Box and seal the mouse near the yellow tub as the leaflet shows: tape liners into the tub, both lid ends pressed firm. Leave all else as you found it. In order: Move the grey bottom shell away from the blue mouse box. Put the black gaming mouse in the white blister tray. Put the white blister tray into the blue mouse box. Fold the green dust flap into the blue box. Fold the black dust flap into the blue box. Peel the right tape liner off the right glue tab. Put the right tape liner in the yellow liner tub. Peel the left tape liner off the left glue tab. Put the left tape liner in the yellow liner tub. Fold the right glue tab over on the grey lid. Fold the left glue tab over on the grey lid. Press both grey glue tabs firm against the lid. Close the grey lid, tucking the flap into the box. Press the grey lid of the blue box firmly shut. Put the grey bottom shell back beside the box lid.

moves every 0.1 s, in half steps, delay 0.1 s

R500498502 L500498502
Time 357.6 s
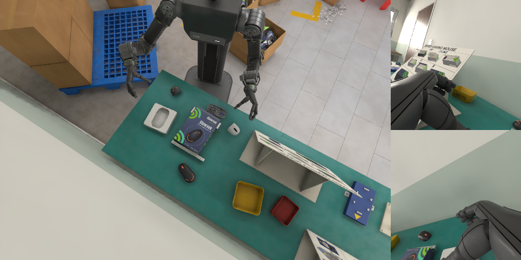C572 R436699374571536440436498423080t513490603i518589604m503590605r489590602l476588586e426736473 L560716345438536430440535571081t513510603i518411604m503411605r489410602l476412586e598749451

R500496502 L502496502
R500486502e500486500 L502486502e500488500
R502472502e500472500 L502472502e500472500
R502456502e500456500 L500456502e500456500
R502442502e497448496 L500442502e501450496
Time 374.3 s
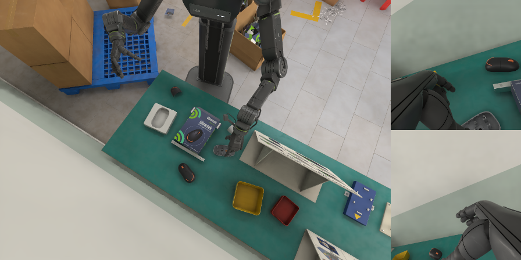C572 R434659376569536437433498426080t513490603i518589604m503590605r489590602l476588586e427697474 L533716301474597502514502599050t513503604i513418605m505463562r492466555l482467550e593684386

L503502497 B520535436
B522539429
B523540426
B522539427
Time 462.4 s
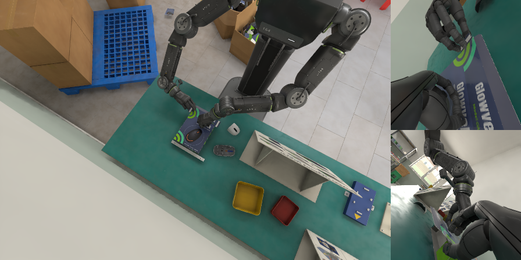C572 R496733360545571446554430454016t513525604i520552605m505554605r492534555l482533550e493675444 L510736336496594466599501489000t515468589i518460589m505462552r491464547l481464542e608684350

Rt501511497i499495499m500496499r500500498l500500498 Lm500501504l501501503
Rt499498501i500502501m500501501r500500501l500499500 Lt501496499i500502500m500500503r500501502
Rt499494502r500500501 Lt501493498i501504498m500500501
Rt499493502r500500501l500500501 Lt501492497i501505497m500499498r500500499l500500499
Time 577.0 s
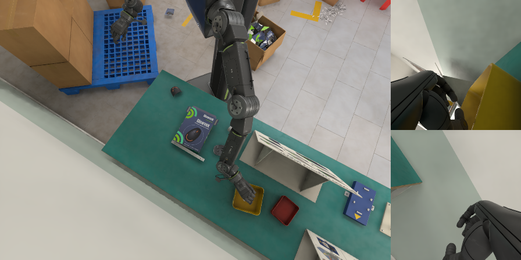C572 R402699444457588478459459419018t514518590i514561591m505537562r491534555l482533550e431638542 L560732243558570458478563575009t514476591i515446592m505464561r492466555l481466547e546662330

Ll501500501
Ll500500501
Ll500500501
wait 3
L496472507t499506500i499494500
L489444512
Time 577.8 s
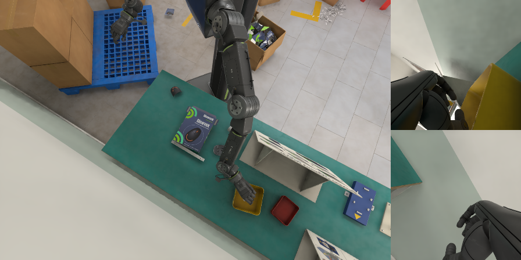C572 R402699444457588478459459419018t514518590i514561591m505537562r491534555l482533550e431638542 L560732243558570458478563575009t514476590i515445591m505464562r492466555l482466549e546662330

L475418525502508505500
L462406539506516510500
L445402553510526516500
L435400563514534521500e577370518
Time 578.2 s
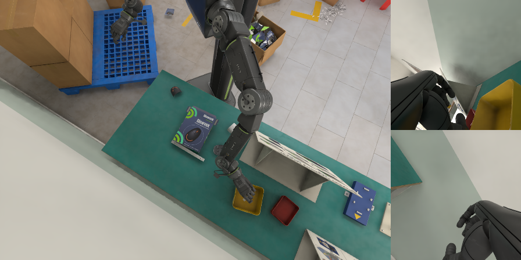C572 R402699444457588478459459419018t514518590i514561591m505537562r491534555l482533550e431638542 L555719247553572456481561577018t513482590i514439592m505464562r492466555l482466549e553649328

L428400568516538522500e573380529
L427400570517540523500
L427400570517540523500
L429404567515538524500
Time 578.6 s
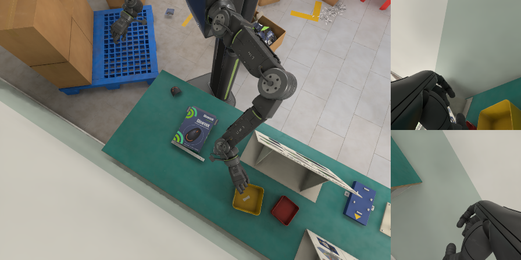C572 R402699444457588478459459419018t514518590i514561591m505537562r491534555l482533550e431638542 L543703258535582454491552585018t513482590i514439592m505464562r492466555l482466549e565628332

L449432550511528517500
L472464528
hold
hold
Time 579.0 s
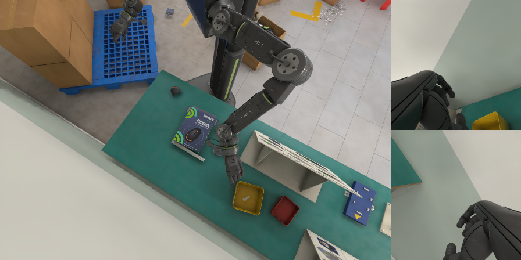C572 R402699445457588478459459419018t514518590i514561591m505537562r491534555l482533550e430638542 L534693265520587454500547588018t513482590i514439592m505464562r492466555l482466549e572616339

hold
hold
L503496504
L498496508500504500500
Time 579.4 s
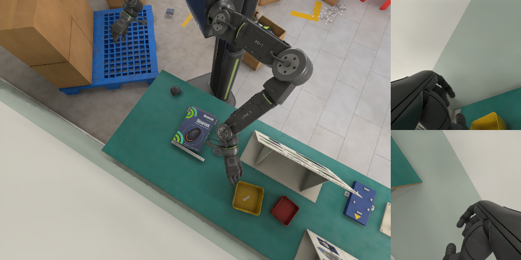C572 R402699444457588478459459419018t514518590i514561591m505537562r491534555l482533550e430638542 L534693265520587455500546589018t513482590i514439592m505464562r492466555l482466549e572616339

L480500526501516503500
L460502547500532504500
L444504563499542506500
L436504570498548508500
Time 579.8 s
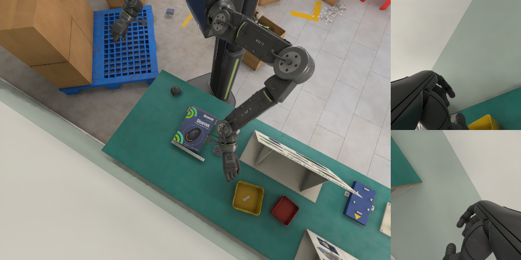C572 R402699444457588478459459419018t514518590i514561591m505537562r491534555l482533550e430638542 L530693269514587453509546588018t513482590i514439592m505464562r492466555l482466549e573615340

L435504572498548508500
L433504571501550507500
L433506571501550507500
L433506571501550507500
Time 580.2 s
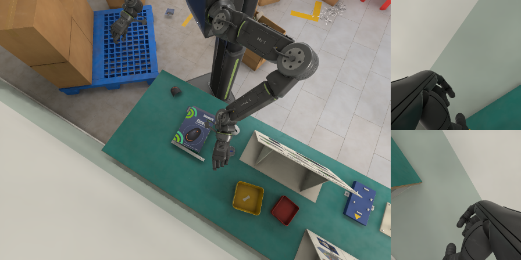C572 R402699445457588478459459419018t514518590i514561591m505537562r491534555l482533550e430638542 L516695282495587451533548581018t513482590i514439592m505464562r492466555l482466549e576614342

L433504571498550508500
L432504573498550508500
L431504576499550506500
L428506577501548507500
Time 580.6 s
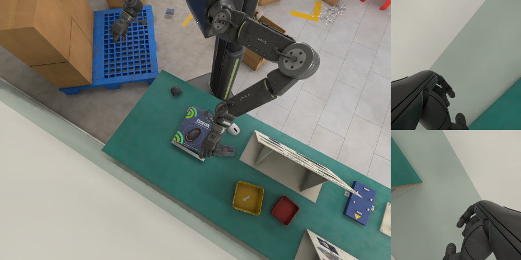C572 R402699445457588478459459419018t514518590i514561591m505537562r491534555l482533550e430638542 L505696294478586454553550568018t513482590i514439592m505464562r492466555l482466549e577615342

L427504579501550507500
L424504580501550507500
L422504583501550507500
L421504585500550509500
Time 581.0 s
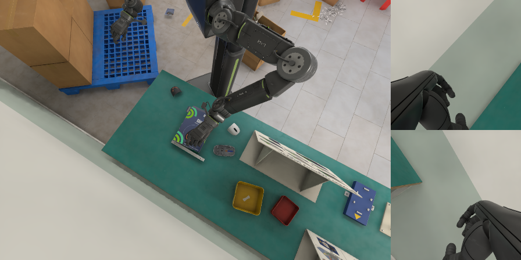C572 R402699445457588478459459419018t514518590i514561591m505537562r491534555l482533550e430638542 L491696307464585462568552552018t513482590i514439592m505464562r492466555l482466549e576618341

L419504591500550509500
L416504591498550508500
L414504595499550506500
L411504596499550506500
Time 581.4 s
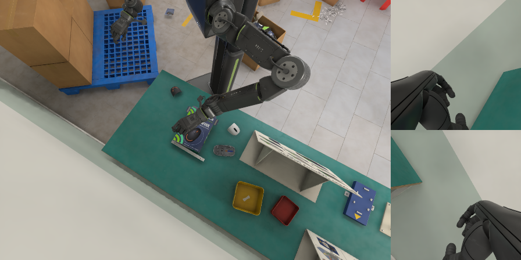C572 R402699445457588478459459419018t514518590i514561591m505537562r491534555l482533550e430638542 L479697320452583472577555533018t513482590i514439592m505464562r492466555l482466549e574622338

L411502596501550507500
L411502596500550509500
L411502596500550509500
L411502596499550506500
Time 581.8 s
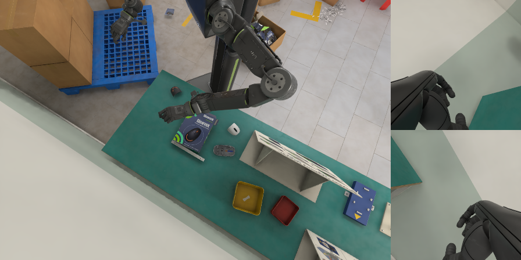C572 R402699445457588478459459419018t514518590i514561591m505537562r491534555l482533550e430638542 L464698336443581487581558511018t513482590i514439592m505464562r492466555l482466549e567630333

L410502598499550506500
L416502591499546506500
L439500565499534506500
L467500537
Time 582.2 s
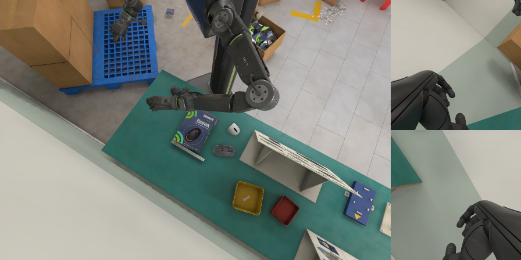C572 R402699445457588478459459419018t514518590i514561591m505537562r491534555l482533550e431638542 L449699352439579503578561488018t513482590i514439592m505464562r492466555l482466549e556639329

hold
hold
hold
hold
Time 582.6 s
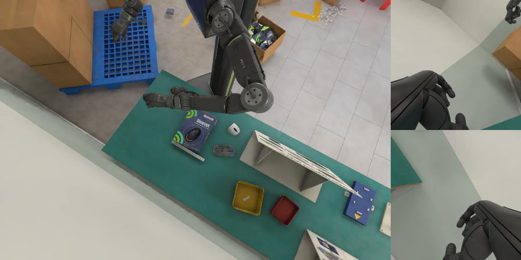C572 R402699445457588478459459419018t514518590i514561591m505537562r491534555l482533550e431638542 L446699355438578505577562484018t513482590i514439592m505464562r492466555l482466549e553642328

B500500503
B499500512
B497500525
B496500538
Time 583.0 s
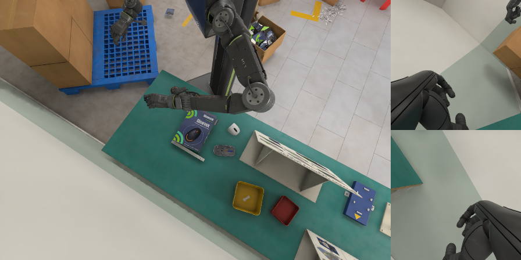C572 R402699442458588477460459418018t514518590i514561591m505537562r491534555l482533550e430638541 L448699353438578504577562486018t513482590i514439592m505464562r492466555l482466549e554642328

B495500551
B494500561
B494499569
B493499575
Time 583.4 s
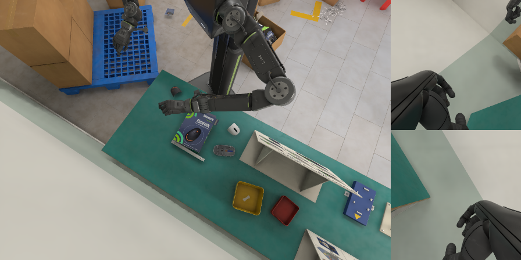C572 R410699421462588470476459412018t514518590i514561591m505537562r491534555l482533550e418638522 L471699341438578493579562500018t513482590i514439592m505464562r492466555l482466549e580642336

B493499579
B492500580
B493500578
B493500574
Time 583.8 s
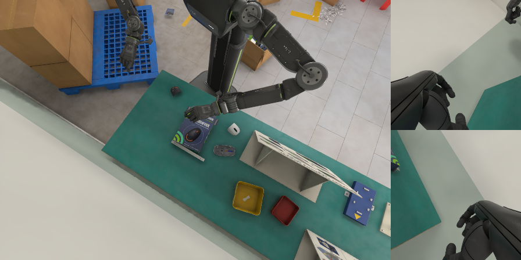C572 R422699399469588463494459409018t514518590i514561591m505537562r491534555l482533550e411638503 L497699333441578481577562515018t513482590i514439592m505464562r492466555l482466549e602642347

B494499568
B494500559
B495500548
B496500535
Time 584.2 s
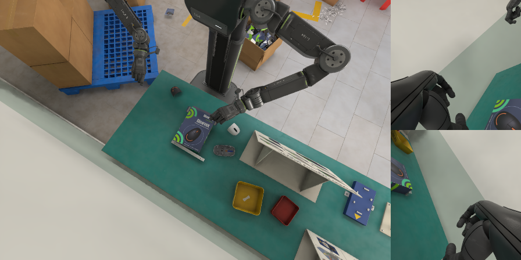C572 R437699380476588458511459409018t514518590i514561591m505537562r491534555l482533550e407638479 L523699330445578470573562529018t513482590i514439592m505464562r492466555l482466549e625642365

L501498502 B498500522
B499500510
hold
hold
